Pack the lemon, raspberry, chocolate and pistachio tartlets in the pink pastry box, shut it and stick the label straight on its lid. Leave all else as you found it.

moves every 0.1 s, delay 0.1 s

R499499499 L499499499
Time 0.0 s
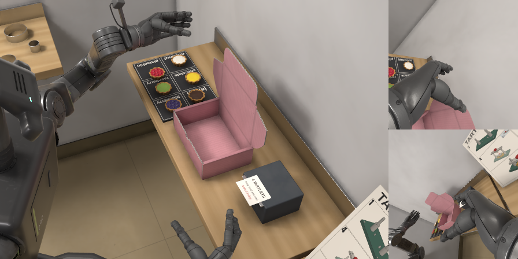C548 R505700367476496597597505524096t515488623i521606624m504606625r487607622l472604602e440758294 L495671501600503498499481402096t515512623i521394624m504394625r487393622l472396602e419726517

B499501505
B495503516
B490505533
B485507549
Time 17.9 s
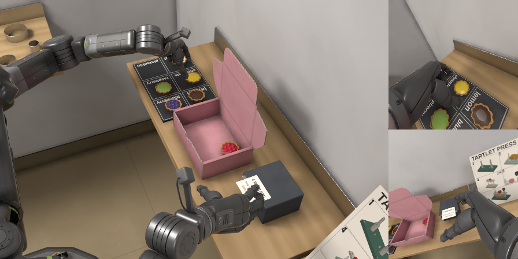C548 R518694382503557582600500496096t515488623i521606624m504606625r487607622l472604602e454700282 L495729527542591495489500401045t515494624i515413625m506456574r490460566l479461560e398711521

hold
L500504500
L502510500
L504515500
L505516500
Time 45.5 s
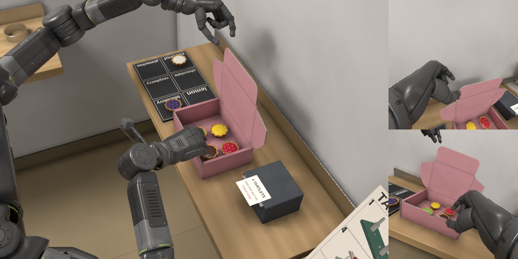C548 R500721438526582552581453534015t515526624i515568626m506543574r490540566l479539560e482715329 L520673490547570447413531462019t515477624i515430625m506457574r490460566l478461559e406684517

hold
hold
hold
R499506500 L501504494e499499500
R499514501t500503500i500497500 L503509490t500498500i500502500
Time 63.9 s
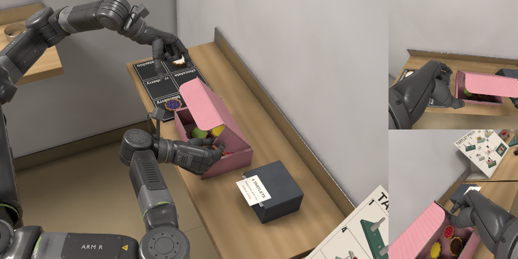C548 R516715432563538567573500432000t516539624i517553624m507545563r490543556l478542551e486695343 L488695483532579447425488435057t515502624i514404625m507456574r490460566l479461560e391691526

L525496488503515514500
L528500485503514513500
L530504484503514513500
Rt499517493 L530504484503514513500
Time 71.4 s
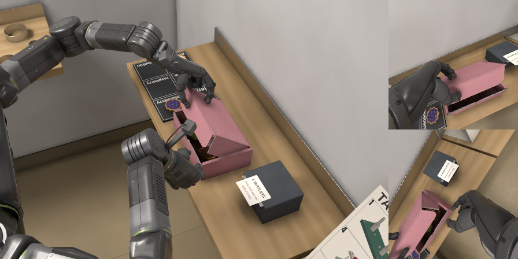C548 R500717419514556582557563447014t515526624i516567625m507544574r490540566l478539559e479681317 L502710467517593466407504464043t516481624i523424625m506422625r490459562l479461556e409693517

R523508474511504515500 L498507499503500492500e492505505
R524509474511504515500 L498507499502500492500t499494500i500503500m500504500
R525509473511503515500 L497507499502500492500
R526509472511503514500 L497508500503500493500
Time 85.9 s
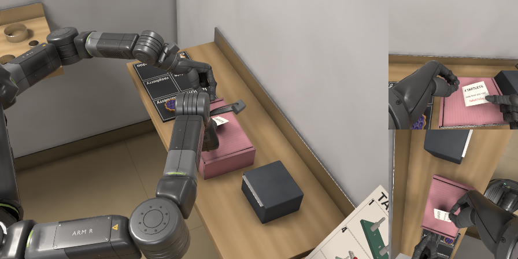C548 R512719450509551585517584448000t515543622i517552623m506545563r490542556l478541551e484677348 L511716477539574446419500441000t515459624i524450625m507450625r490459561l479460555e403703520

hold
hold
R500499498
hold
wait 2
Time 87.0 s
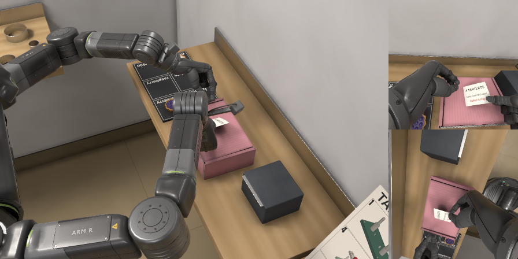C548 R511719450513553584514583445000t516543622i517552623m506545563r490542556l478541551e484676348 L511716477539575446419500441000t515459624i524450625m507450625r490459561l479460555e403703520

R499505500491502497500e497492517
R499504500491501497500e497493518
R498505499491500496500e497494517
R499503500491500496500
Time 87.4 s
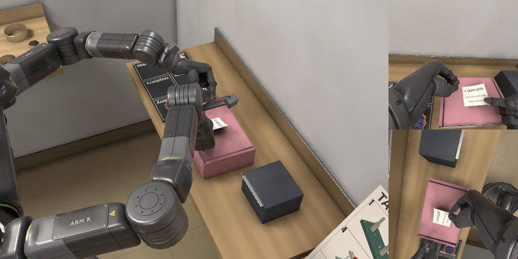C548 R511722450518562576516575436000t516543622i517552623m506545563r490542556l478541551e483673354 L511716477539575446419500441000t515459624i524450625m507450625r490459561l479460555e403704520

R499503500491500496500
R499503499492500497500
R499502499494500498500
R499501499496500499500
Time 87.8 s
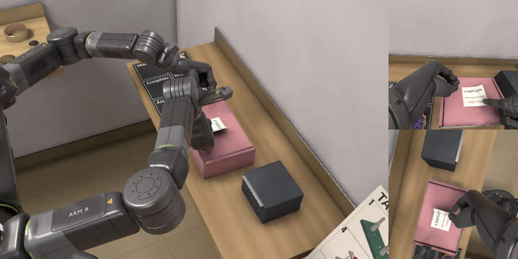C548 R511724450521570568519566427000t516543622i517552623m506545563r490542556l478541551e481671360 L511716477539574446419500441000t515459624i524450625m507450625r490459561l479460555e403703520

hold
hold
L502502492
L506507485
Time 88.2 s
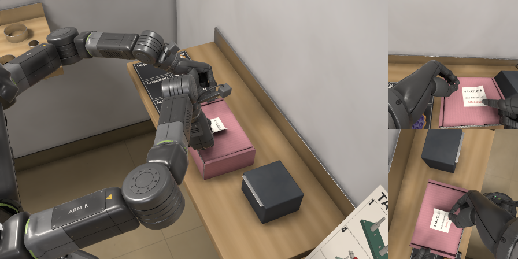C548 R511724450522572566520563425000t516543622i517552623m506545563r490542556l478541551e481670362 L511716477539574446419500441000t515459624i524450625m507450625r490459561l479460555e403703520

L510512477e514504490
L512513476e515504489
L509512480
L504511488
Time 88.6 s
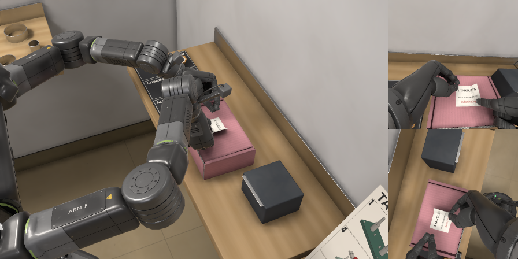C548 R511724450522572566520563425000t516543622i517552623m506545563r490542556l478541551e481670362 L515720470539574446419500441000t515459624i524450625m507450625r490459561l479460555e408705517

L501510495
L499509498
L499506499
Rt504519491i504480489
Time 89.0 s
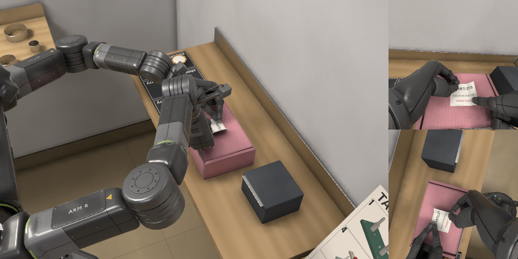C548 R511724450521572566520563425000t516543622i517552623m506545563r490542556l478541551e481670362 L516724467540574446419500441000t515459624i524450625m507450625r490459561l479460555e409707515

Rt501507498i501493497
Rt500499500i500501500
Rt500499500
Rt501498500i500502500
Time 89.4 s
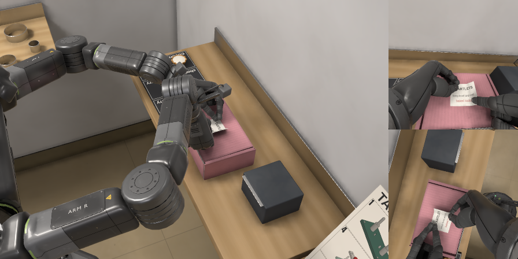C548 R511724450521572566520563425000t515542623i517553623m506545563r490542556l478541551e481670362 L516725467540574446419500441000t515459624i524450625m507450625r490459561l479460555e409707515

Rt501498500i500502500
hold
Ri500502500
hold
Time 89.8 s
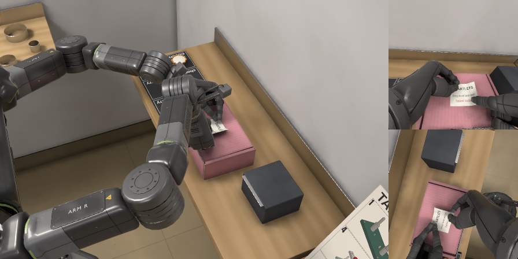C548 R511724450521572566520563425000t516540623i517555623m506545563r490542556l478541551e481670362 L516725467540574446419500441000t515459624i524450625m507450625r490459561l479460555e409707515

hold
R500498499i499500500
R500497499i499500500
R500497498
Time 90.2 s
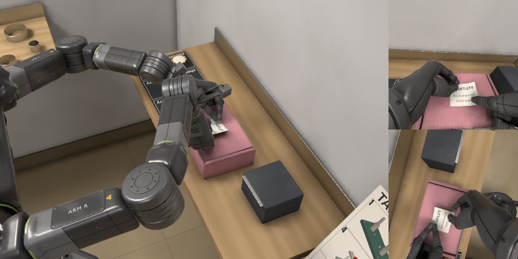C548 R511724450521572566520563425000t516539623i517556623m506545563r490542556l478541551e481670362 L516725467540574446419500441000t515459624i524450625m507450625r490459561l479460555e409707515

R500497494
R501497490t499497502i499507502m500498512r500498510l501498508
R502496484t499499502
R502496480t499501501
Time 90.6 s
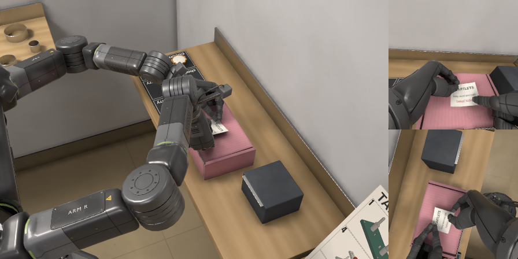C548 R511724448521572566520563425000t516539623i516557624m506544565r490541558l478541553e481670360 L516725467540574446419500441000t515459624i524450625m506451624r490459561l479460555e409707515

R502497475t499504500
R502498474t500505500 L499502500500500500500
R502503479t500504500 Lt500497498m499500500
R500507488t501506498i501492498m500500499r500500499
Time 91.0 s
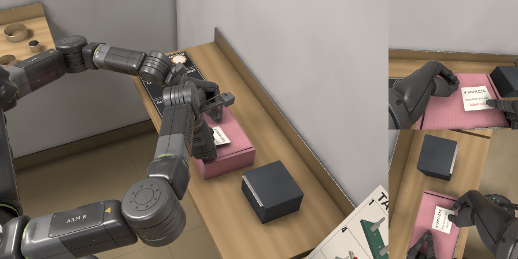C548 R512723439522572566520563425000t515541624i515563625m506543574r490540566l479539559e482669352 L516725467540574446419500441000t515459624i524450625m506451624r490459561l479460555e409708515

R500511495t502516492i503481493m500500497r500500497l500500498
R499510498t503526485i505471486 L500502499
R499507499t503523487i504478489m500500497r500500497l501500497 L501502492m500501500
Rt503526485i504477488m500500497r500500497 L504502483
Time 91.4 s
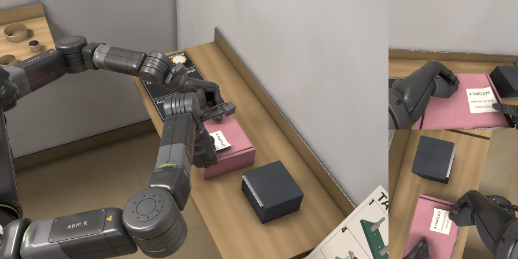C548 R513726436522572566520563425000t516545622i517556623m506543572r490540564l478539558e482671348 L516725467540574446419500441000t515459623i524450625m506451624r490459561l479460555e409708515

Rt503527485i504476488m500500497l501501498 L507502475
Rm500500497r500500497l500500498 L509502473
Ri504476487m500500497l500500498 L509502474t500496500
Rm500500497r500501497l500500498 L508501476e515498487
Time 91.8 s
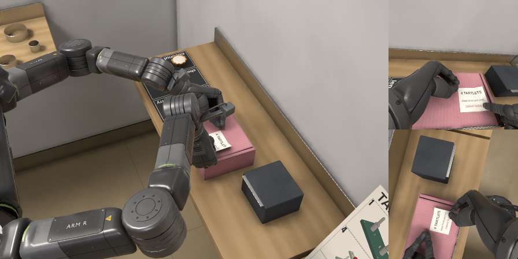C548 R513726436522572566520563425000t517546622i517555624m506543568r490540561l479540555e482671349 L519725459540574446419500441000t515459624i524450625m506452624r490459561l479460555e414708511

L501499482
R499504502m500500497r500501498l500501498 L494498485
R499504502500500500500t503525486r500501498 L489501494
L488504497
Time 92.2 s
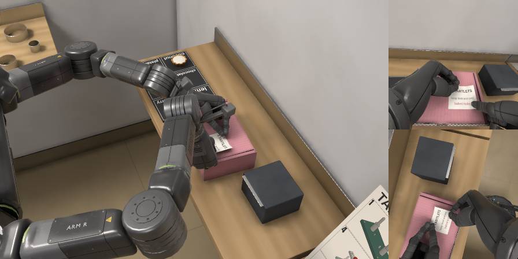C548 R513726436522572566520563425000t517546622i517555624m507543565r490541558l478540553e482671348 L520724452540574446419500441000t515459624i524450625m506450625r490459561l479460555e417707508

Rt503526485m500501499r500501499l500501499 L489504505
L491503514
L491503523i499503499m500503499
L489503526i499505499
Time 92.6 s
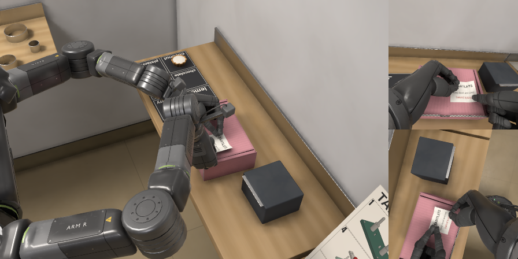C548 R513726436523572566520563425000t517546622i517555624m507544563r490542556l478541551e482671348 L516725453540574446419501441000t515458624i524450625m506450625r490459561l479460555e414709511

Rt502525486m500501499r500501499 L489502526i499502500m500501500e482498514
L490502523e483497513
L490499514t500497498m500499500l500500501
L489498504t500498499i500501499r500500501
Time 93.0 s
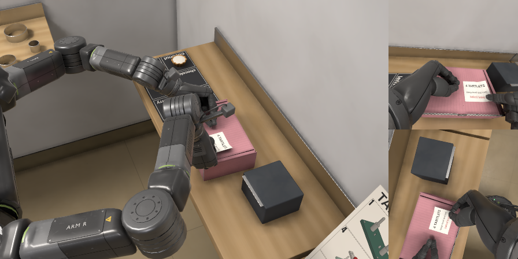C548 R513726436523572566520563425000t517546622i517555624m507545563r490543556l478542551e482671348 L512725463540574446419500441000t515459625i524450626m506452624r490459561l479460555e407708516

L488500498t500497499l500501502
L490503495t500496499i500501499m500501500l500501500
L496503490
L502502483r500500499l501500499
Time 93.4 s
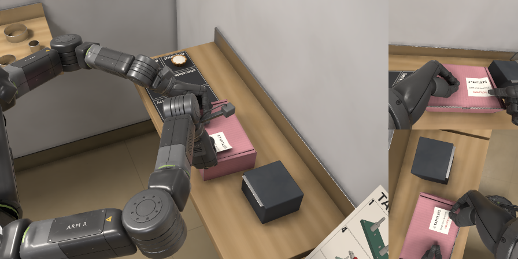C548 R513726436523572566520563425000t517546622i516555624m507545562r490543556l478542551e482671348 L508725463540574446419500441000t515460624i523452625m506450624r490459562l478460556e404708518

L507502476l501499499
L510502474
L510502475t501496498i500499500
L508502477
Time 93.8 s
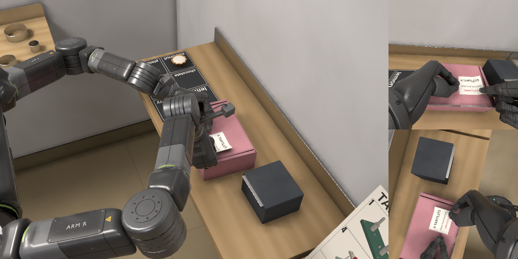C548 R513726436523572566520563425000t517546622i517555624m507545562r490543556l478542551e482671348 L510725455540574446419500441000t515460625i523452625m506452624r490459561l479460555e410709514

L505502485e510498492
hold
L501502498
hold
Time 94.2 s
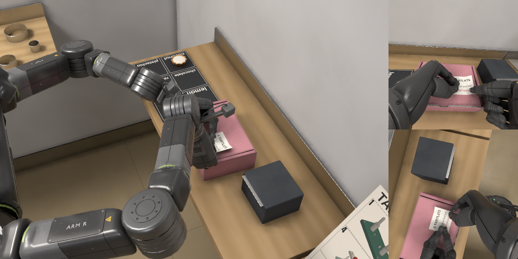C548 R513726436523572566520563425000t517546622i517555624m507545562r490543556l478542551e482671348 L512725450540574446419500441000t515461624i523453625m506453623r490459561l479460555e414708511

Lt500495499
R499500501 L500498499
R498494500 L498491499i501498500
R497485497t500513494i502487494 L495482503t500499499i502494501m500496501
R496475491t501500500i500499500 L489473508t500512501i503483503m501484502r500500502l500500502
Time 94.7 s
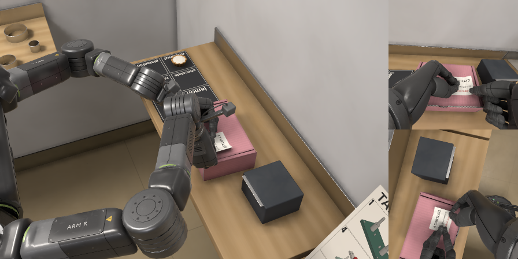C548 R513725436522572566520563425000t516546622i516555624m507545562r490543556l478542551e482671348 L512724450539574446419500441000t514461624i523453625m506451625r490459561l479460555e414708511

R494471481t501499500i500501500 L481472517t500526501i503469502m501469502r500502503l500500503
R493472470t501499500i500501500 L473478527t500529500i501469500m500469500r500502503
R493477460t500498500i500502500 L468485536i500477497r500501503e464493525
R494480456t500497500i500502500 L467490538i498488498l500500501e460494525
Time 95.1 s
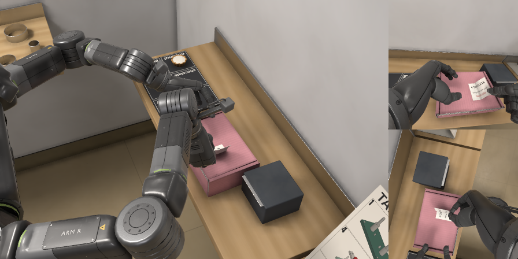C548 R511715427522572566520563425000t517544622i516558624m507545562r490543556l478542551e481667341 L504714458540574446420500441049t514486625i525423627m507420626r490461564l479460558e408704516

R493482456t499486501i499510500m500499504r500498504l501498502 L466490539t501502500i498495499e457495523
R494484458t499479502i500518500l501497503 L465491540r500499501l500501501e455497521
R494486466t499476502i500525500m500499508r500498507l501498505 L466490540e454496518
R496491475t499478501i501527498 L466491540e454496514
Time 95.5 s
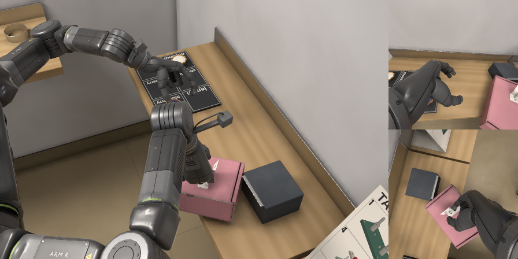C548 R508708410522572566520563425016t516528624i515575625m507544566r490541559l479539554e477665324 L490710474540574446420500441060t515491625i523415625m506416625r490460566l478460559e391702526

R497494485t499485500i500521497m500500506r500500504l500500503 L467491539l500500501e454495511
Ri500512498m499500504r500500502 L468492537
Ri500504500r500500502l500500502 L474493530
Ri500498501r500500502 L481495521
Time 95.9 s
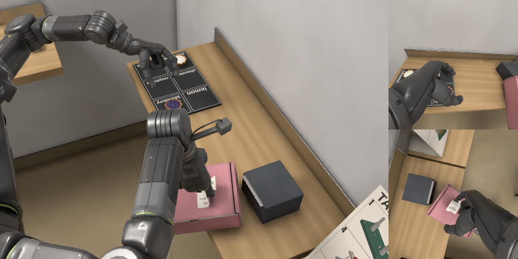C548 R507706405522572566520563425047t515510624i515601622m506544573r490540564l479539557e475665318 L477707490540574446419500441060t515491625i523415625m506416625r490460566l478461560e372700531

Ri500494502l500500502 L489497512
Ri500492502 L495498505
Ri500491502
Ri500491501
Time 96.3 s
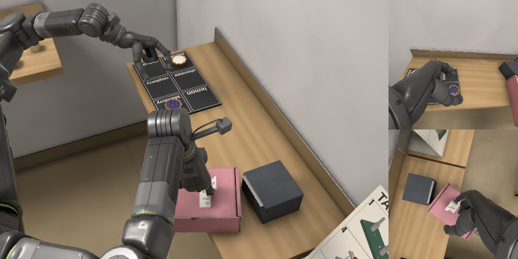C548 R508706405522572566520563425045t515509624i515596624m506544574r490541566l478539559e475665318 L473706494540574446419500441060t515491625i523415625m506416625r490460566l478460560e364699532

Ri500492501
Ri500494500
Ri500495500
L499499498
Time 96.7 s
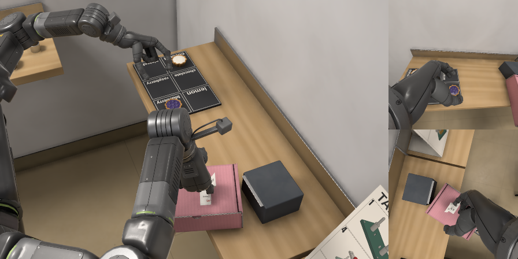C548 R508706405522572566520563425041t515509624i515588625m506544574r490541566l478539559e475665318 L473706494540574446419500441060t515491625i523415625m506416625r490460566l478460560e364699532

L500499497
Ri500500501
Ri500501500
Ri500499500
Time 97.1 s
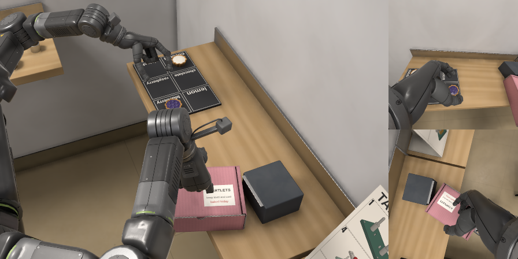C548 R508706405522572566520563425040t515509624i515586626m506544574r490541566l478539559e475665318 L474706494540574446419500441060t515491625i523415625m506416625r490460566l478460560e365699532

hold
Rt500502500i500498500 Lt500503500i500497500m500497500
R499499497500498499500t500505500i500495500 L499499497t500508500i500492500m500492500
R498500494499495498500 L499500493500500501500
R497501491499490495500t500504500i500495500 L499501488500501502500
R496501488499486493500t500503500i500495500 L499502484500501503500
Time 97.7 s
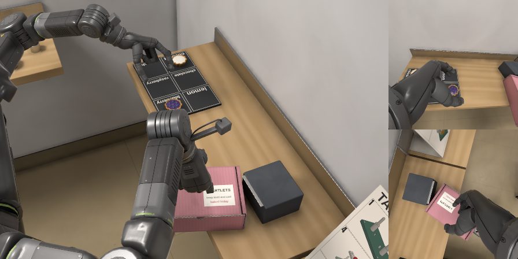C548 R507706404521572566523562425034t515513624i515581625m506544574r490541566l478539559e474666317 L474707493539574446419500441073t515497625i523409625m506409625r490460566l478460560e365699532

R495501485498484492500t500503500i500495500 L499503479500501503500
R494501484498484492500t500503500i500495500 L499504476500501504500
R494502485498483492500t500504500i500495500e489506477 L499505473500502504500
R494502485498483492500t501504500i500495500 L499505470500502505500
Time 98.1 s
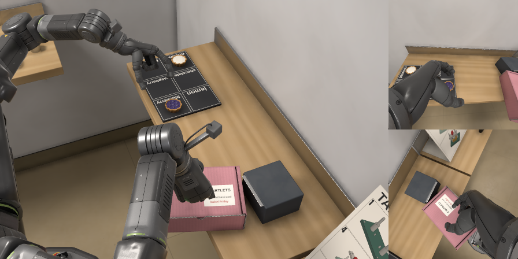C548 R505707399515572568544557430028t515517624i515575626m506544574r490541566l478539559e472669309 L473708486535576445419496442076t515499625i523408625m506408625r490460566l478460560e370699531

R494502485498483492500t500504500i499495500 L499505469499502505500e520497497
R495501485498483492500t500504500i500495500 L499505469499502505500
R495501486498483492500t500504500i500494500 L498506470500502505500
R494501486498483492500t500504500i500494500 L498506469500503505500
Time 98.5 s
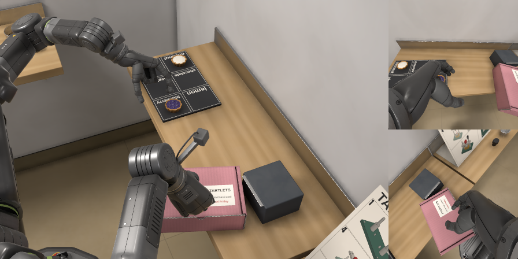C548 R503708393506573568565549442021t515521624i515570626m506544574r490541566l478539559e467672299 L473711474529578444418490444076t515499625i523408625m506408625r490460566l478460560e377699530

R494502486498483492500t500504500i500494500 L499506470500503505500
R494502486498482491500t500504500i500494500 L499506470500502505500
R494502486498482491500t500504500i501494500 L499506470500502504500
R494501485498483492500t500504500i501494500 L498505470499502504500
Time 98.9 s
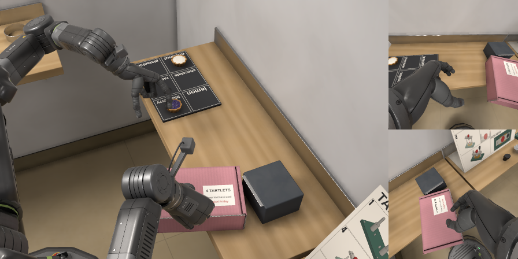C548 R501709388498574567583539459012t515526624i515563626m506544574r490541566l478539559e461678291 L472714462521579443417484447076t515499625i523408625m506408625r490460566l478460560e387699527

R494501486498483492500t500504500i501494500 L498506470499502505500
R494501487498483492500t500505500i500494500 L499506470500502505500
R494501487498483492500t500505500i501494499 L500507471500502504500e524497488
R494501486498483492500t500505500i501495499 L500508472500502504500e522497489
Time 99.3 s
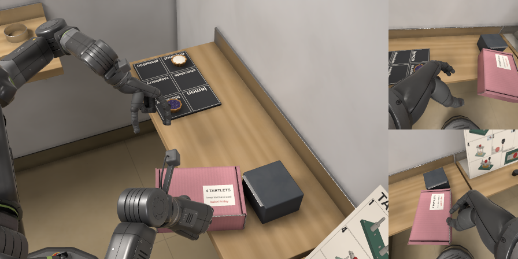C548 R499710382491577563594527480004t515531624i516556626m506544574r490541566l478539559e454684283 L472717449514580442417478449076t515499625i523408625m506408625r490460566l478460560e397699523

R494501487498483492500t499505500 L500509476499501503500
R493503487498483492500t500505500i500499500 L500510478499501503500
R493506489498483491500t500505500 L501510481
R491511491498483492500t500505500 L502510483500501501500
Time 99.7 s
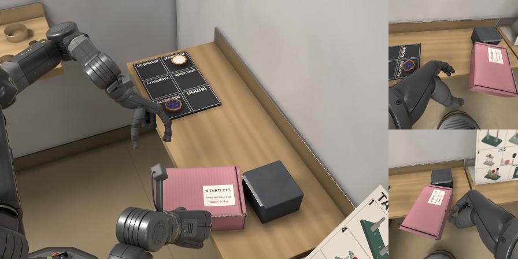C548 R496712376485580558599517502000t515537625i517551625m506544574r490541566l478539559e447689277 L472721439509580441417474451076t515499625i523408625m506408625r490460566l478460560e405699519

R490520496498487494500t500503500 L502511485
R490528502499491496500t501510497i501490497m500500499r500500499l501500499 L502511485500500501500
R491533507499495497500t503521491i504478490m501500497r500500497l501501498 L502511486
R492532510500498499500t502514494i503485494l501501497 L502510489
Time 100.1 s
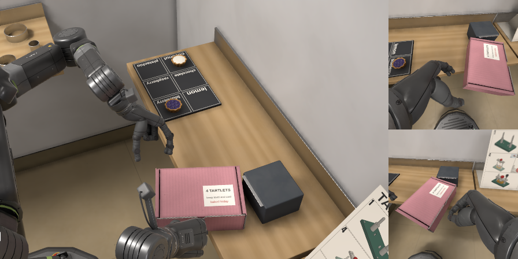C548 R493720374482583553598508521000t515540625i517552626m506544574r490541566l479539559e442694274 L473725432507580441417472452076t515499625i523408625m506408625r490460566l478460560e411701515

R493528509t501505498i501495498m500500497r500500497 L501508492
R494521507t500503499i499497499m500500497r500500497l500500498 L500505494
R496510504m500500497l500500498
R498502502m500500497r499501498 L499500499
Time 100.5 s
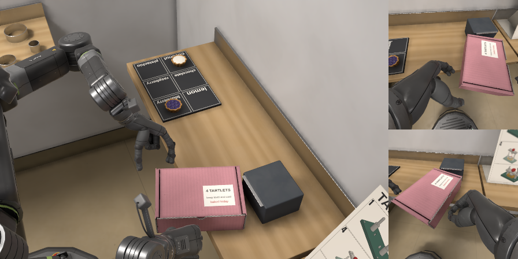C548 R491731377482583553597507522000t515540624i518551626m506544570r490541562l479540556e442695274 L475729428507580441417472452076t515499625i523408625m506408625r490460566l478460560e414703512

Rm500500499l500501499
Rt501504498i501497499
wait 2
Rt501504498
R498499502i500499499m500500501r500500501l500499501 L498499502
hold
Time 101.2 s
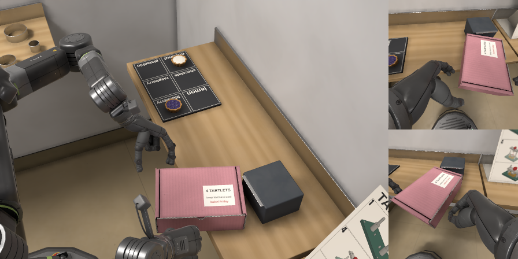C548 R491732377482583553597507522000t514539624i518549625m506544568r490541560l478541554e442695274 L475729428507580441417472452076t515499625i523408625m506408625r490460566l478460560e414703512

hold
Rl501500500
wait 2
R501502505t500505499 L500502497
R502506509i500501500 L500505492
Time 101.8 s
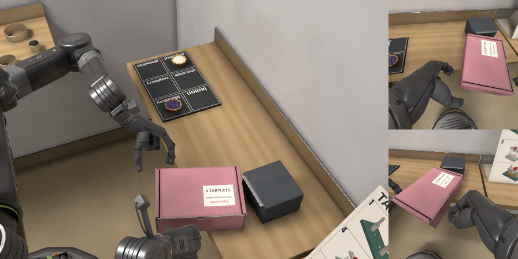C548 R490732378482583553597507522000t514538624i518548625m506544568r490541561l479540555e442695274 L474729428507580441417472452076t515499625i523408625m506408625r490460566l478460560e414703512

R503508511t501504499 L500506490
R502506510 L500505491
R500503509t501504498 L499502493
R499501508 L499500495
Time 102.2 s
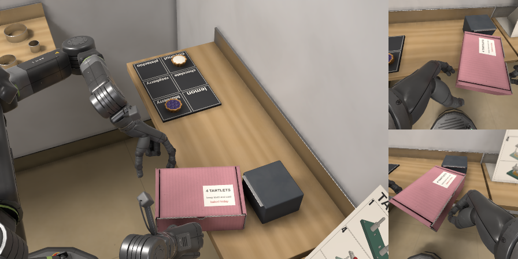C548 R492735381482583553597507522000t514537624i518548625m506544568r490541561l479540555e447694277 L475732424507580441417472452076t515499625i523408625m506408625r490460566l478460560e416704510

R499499507 L499499495
R499499506e506496503 L499499495
Rt500504499e503495502 L499499497
Li501501500
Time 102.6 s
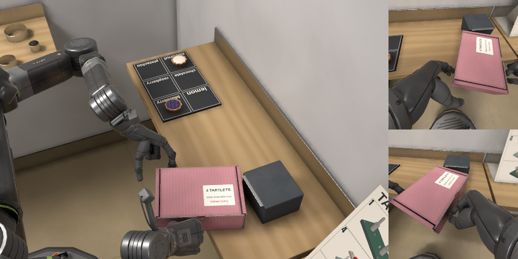C548 R492736384482583553597507522000t514537624i518548624m506544568r490541561l479540555e449693278 L475732422507581441417472451076t515499625i523407625m506408625r490460566l478460560e418705508

hold
Ri501502500 Li502503501
Ri501503500
R497498504 L499499501
R496498508 L498499504500502500500i502504500
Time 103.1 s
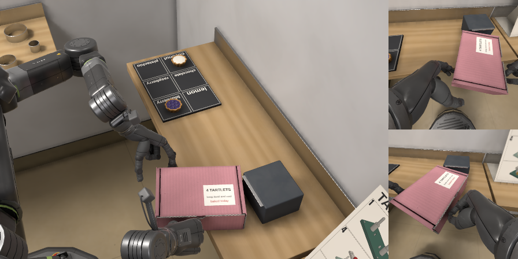C548 R492736384482583553597507522000t514537624i518548624m506544568r490541561l479540555e449692278 L475732422508581441417472451077t515499625i523406625m506408625r490460566l478460560e418704508

R495498512500501500500 L496499507
R494498514 L495499510
R493498515501501499500i500503500 L495499512500502499500i502505501
R492498517501502499500i500503500 L496499514500503499500
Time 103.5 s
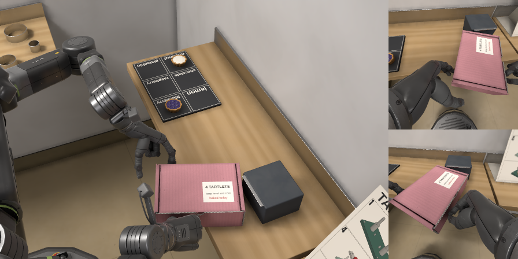C548 R491736387482583553598508521000t514537624i519548625m506544568r490541561l479540555e452691281 L474732425507581442417472451077t515499625i523406625m506408625r490460566l478460560e415704510

R492499519501502500500i500503500 L496499515i502506501e486498512
R491498521501503500500i500503500 L497499518500504500500
R491498523502503500500t500504498i500503500 L497499520500505500500
R490498525502504500500i500503500 L499499522501505500500i502507501
